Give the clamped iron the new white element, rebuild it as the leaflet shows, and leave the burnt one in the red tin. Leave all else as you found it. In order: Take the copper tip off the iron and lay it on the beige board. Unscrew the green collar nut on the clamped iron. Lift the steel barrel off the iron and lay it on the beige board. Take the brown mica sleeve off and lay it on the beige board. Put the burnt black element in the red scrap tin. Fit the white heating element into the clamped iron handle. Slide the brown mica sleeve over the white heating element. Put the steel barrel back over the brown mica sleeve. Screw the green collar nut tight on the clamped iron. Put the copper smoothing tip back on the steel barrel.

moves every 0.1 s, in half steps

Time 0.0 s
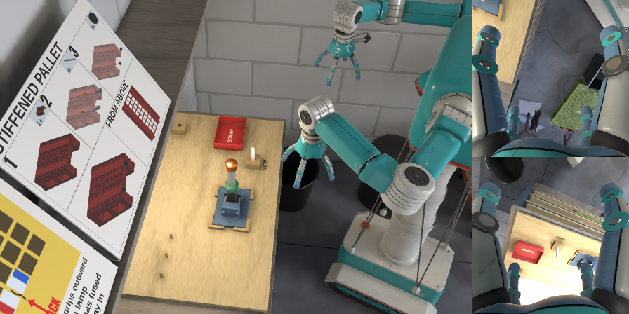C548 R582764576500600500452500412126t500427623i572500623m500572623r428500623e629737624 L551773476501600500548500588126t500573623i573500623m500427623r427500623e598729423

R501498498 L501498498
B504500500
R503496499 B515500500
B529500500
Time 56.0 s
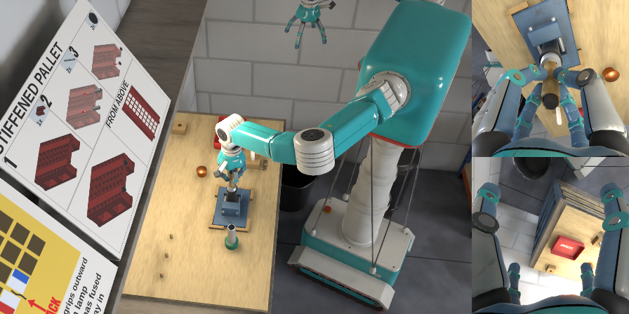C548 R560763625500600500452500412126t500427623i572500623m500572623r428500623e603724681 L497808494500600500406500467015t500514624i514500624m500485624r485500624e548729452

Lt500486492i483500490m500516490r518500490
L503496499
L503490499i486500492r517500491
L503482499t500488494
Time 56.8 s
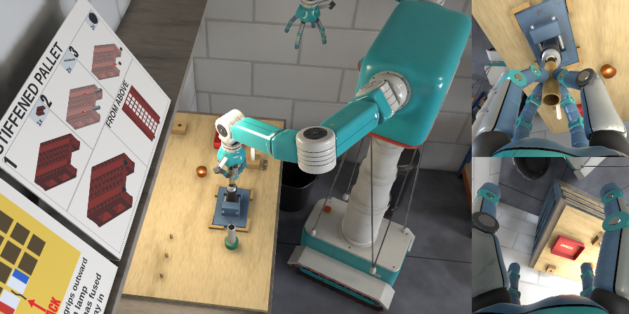C548 R560763625500600500452500412126t500427623i572500623m500572623r428500623e603724681 L497802494500600500406500467013t500513623i512500623m500486623r485500623e549726451

L503428499m499515492
L503422499m499515492
L502430497m499515492
L501444498
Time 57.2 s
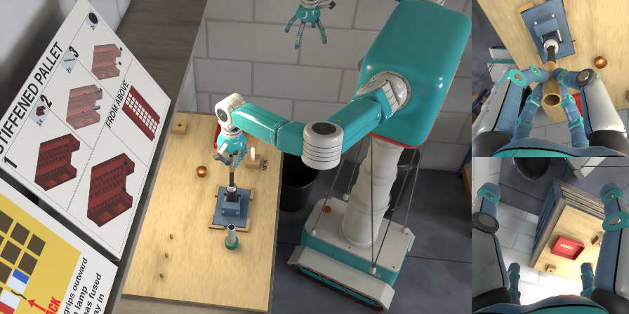C548 R560763625500600500452500412126t500427623i572500623m500572623r428500623e603724681 L497789494500600500405500467013t500513623i512500623m500486623r485500623e552721450

L501468498
hold
hold
hold
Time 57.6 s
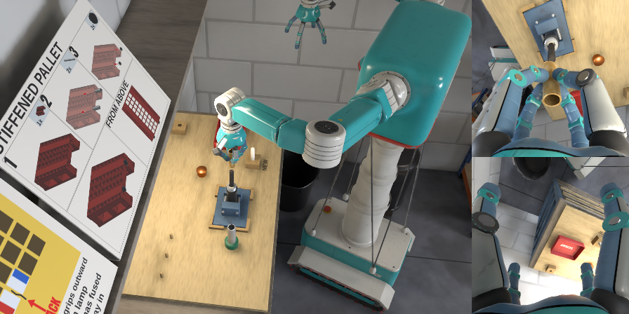C548 R560763625500600500452500412126t500427623i572500623m500572623r428500623e603724681 L497784494500600500405500467013t500513623i512500623m500486623r485500623e552720450

L502492508i487501493m499515492r517501490
L500490519i487501493m499515492r517501490
L497508534i487501493m498515492r517501490
L496532546502498501500i487501493m498515492r517501491
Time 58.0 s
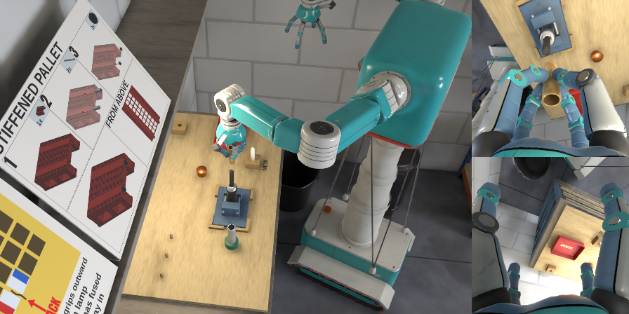C548 R560763625500600500452500412126t500427623i572500623m500572623r428500623e603724681 L496784498501600500405500467013t500513623i512500623m500486623r486500623e550722452

L496552557i487501493m498515492r517501491e466528523
L497566563501500503500i487501493m498515492r517501491
L497570563i487501493m498515492r517501491
L497574558502500501500i487501493m498515492r517501490
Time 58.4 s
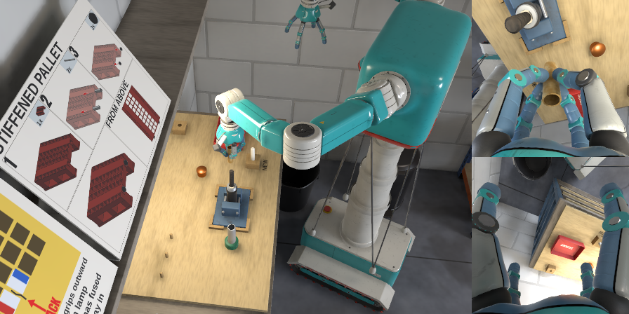C548 R560763625500600500452500412126t500427623i572500623m500572623r428500623e603724681 L495801513500600500406500467013t500513623i512500623m500486623r486500623e541731458

L496576557i487501493m498515492r517501490
L495576554501500503500i487501493m498515492r517501490
L497578551502500504500i487501493m498515492r517501491
L499578549i487501493m498515492r517501491
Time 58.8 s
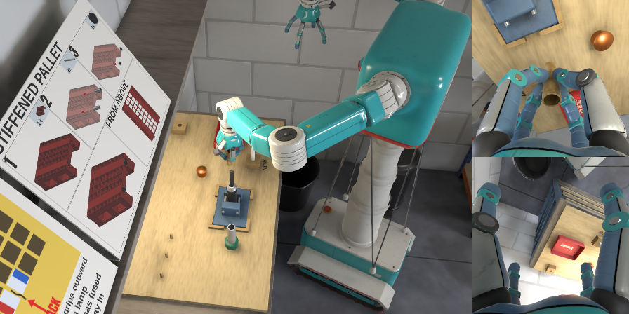C548 R560763625500600500452500412126t500427623i572500623m500572623r428500623e603724681 L494819525498600502406499467013t500513623i512500623m500486623r486500623e534743466

L497580544i487501493m498515492r517501491
L497578537t499488493i487501493m498515492r517501490
L499566523t499488493i487501493m497515492r517501490
L502552508t499488493i487501493m497515492r517501490
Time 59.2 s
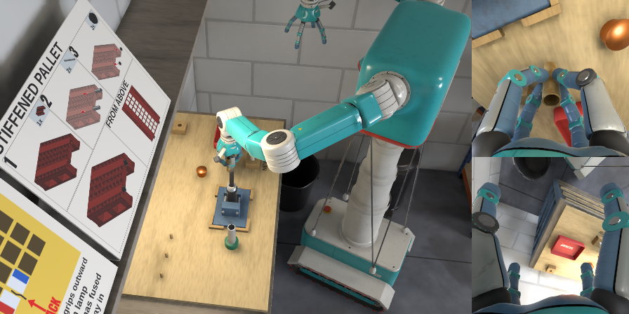C548 R560763625500600500452500412126t500427623i572500623m500572623r428500623e603724681 L493835532498600502406499467013t500512623i512500623m500486623r486500623e530754475

L502534501t499488493i487501493m497515492r517501490
L503522499i488501493m497515492r517501490
L503510499i488501493m497515492r517501490
Li488501494m497515492r517501491
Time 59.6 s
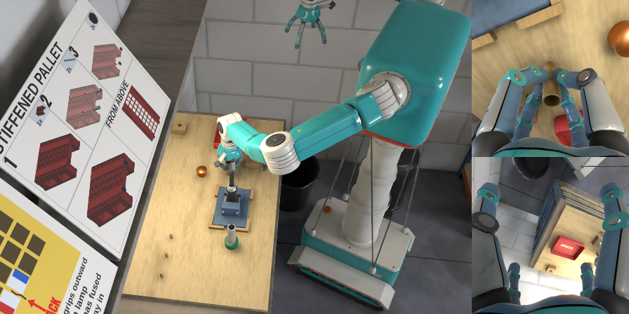C548 R560763625500600500452500412126t500427623i572500623m500572623r428500623e603724681 L493840532498600502406499467013t500512623i512500622m500486623r486500623e530758476

Lt499487493i487501493m497516491r518501490
Lt499488494i488501494m497515492r518501491
Lt499491495i491501495m498511494r513501493
Lt500497498i497500498m499504498r505500498
Lt500501500i501500500m500499500r499500500
Lt500502500i502500500m500498500r498500500
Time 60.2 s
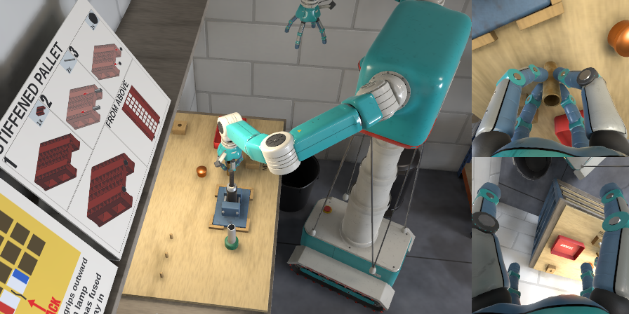C548 R560763625500600500452500412126t500427623i572500623m500572623r428500623e603724681 L493840532498600502406499467016t500514623i513500623m500485623r484500623e530758476

Lt500503500i503500500m500497500r497500500
Lt500504500i504500500m500496500r496500500
Lt500510500i511500500m500490500r490500500
L500496500m500492501r493500500
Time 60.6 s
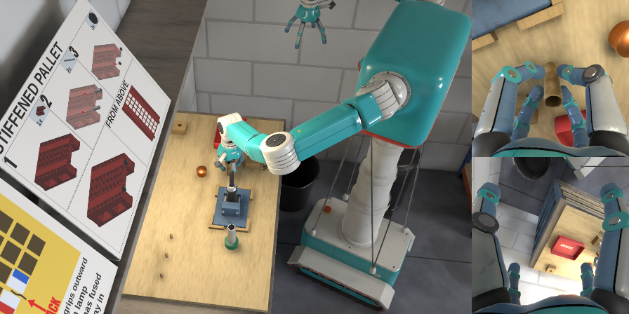C548 R560763625500600500452500412126t500427623i572500623m500572623r428500623e603724681 L493840532498600502406499467029t500521623i519500622m500479623r478500623e530758476

hold
Li504500501m500498500
L502492501m500499500
L502478501
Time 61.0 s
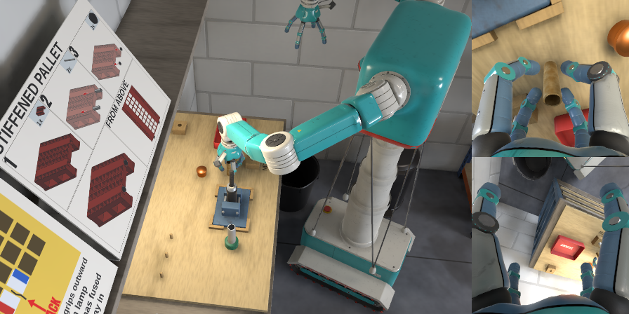C548 R560763625500600500452500412126t500427623i572500623m500572623r428500623e603724681 L493839532498600502406499467036t500525623i525500623m500475623r475500623e530758476

L501460498
L502442497
L502430494
L502420482
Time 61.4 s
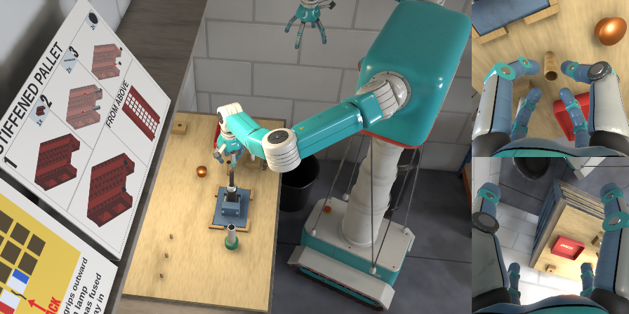C548 R560763625500600500452500412126t500427623i572500623m500572623r428500623e603724681 L493827531498600502406499467036t500525623i525500623m500475623r475500623e530752473

L504416464500502500500t500499500i499500500
L506416451
L507418442498502499500i498500499m500502499r502500499
L508420438i499500500m500501500r501500500
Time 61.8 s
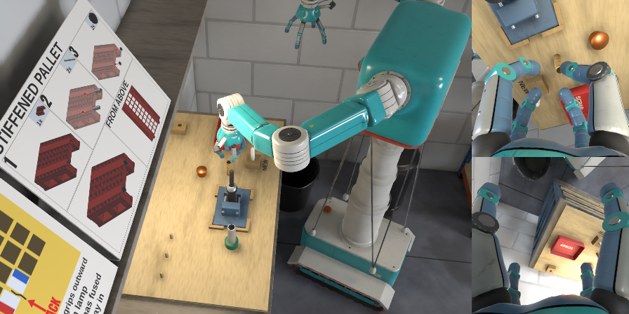C548 R560763625500600500452500412126t500427623i572500623m500572623r428500623e603724681 L494809520498600501405498468035t500524623i524500623m500476623r476500623e535740464

L508424433499504497500
L507430428
L508436426498502499500
L508450426497502498500
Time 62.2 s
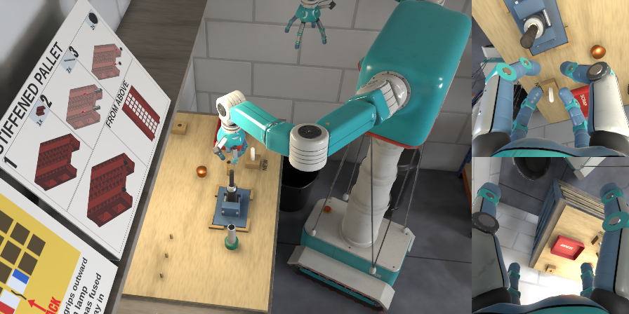C548 R560763625500600500452500412126t500427623i572500623m500572623r428500623e603724681 L496795505499600501405499470034t500524623i524500623m500476623r476500623e544729455

L507468431
L505500446
L504528464
L501544484500502500500
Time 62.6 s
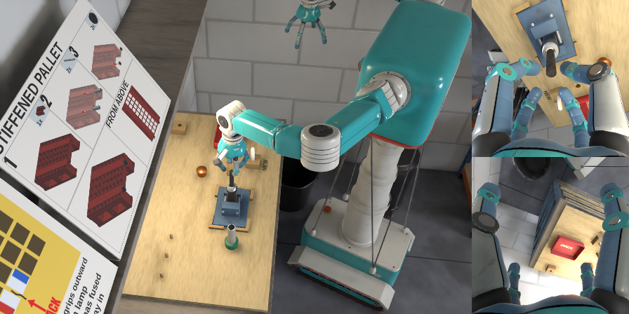C548 R560763625500600500452500412126t500427623i572500623m500572623r428500623e603724681 L497797494499600500404499471034t500524623i524500623m500476623r476500623e551724450

L501548496
L500546500
L502536501
L502520501
